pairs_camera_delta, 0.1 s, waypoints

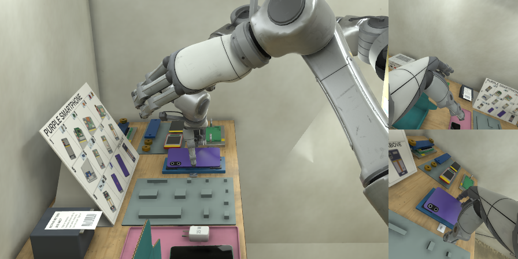R -4 80 1436, 4 94 33, 6 -33 94, 66, tips 11 3 134, 17 123 129, 7 47 74, -11 44 66. L -30 -65 751, -31 34 89, 89 -24 40, 104, tips 9 10 133, 25 -112 135, 7 -113 135, -11 -113 131. Base. Camera 653, -4 -93 -36

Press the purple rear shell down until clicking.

R: position x=+1 y=+5 z=-4 rotation rx=-0.9 ry=-0.1 rz=-0.1 grip=-15 thumb thumb_x=+0 thumb_y=+0 thumb_z=+0 index index_x=+1 index_y=-50 index_z=+6 middle middle_x=+0 middle_y=+1 middle_z=+0 ring ring_x=+0 ring_y=+0 ring_z=+0 | L: position x=-1 y=+1 z=-1 rotation rx=+0.1 ry=+0.0 rz=+0.0 | base forward=+0 left=+0 turn_left=+0.0
